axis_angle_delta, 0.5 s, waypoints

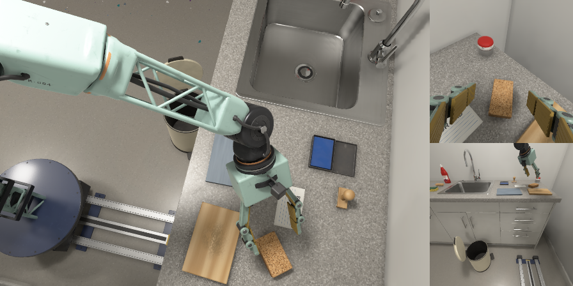R 1085 68 1037, 41 -51 -76, -78 -63 0, 108. Camera 947 -30 1894, -8 33 -94, 97 24 1

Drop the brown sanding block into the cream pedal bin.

position: 2.3 -3.5 -9.3
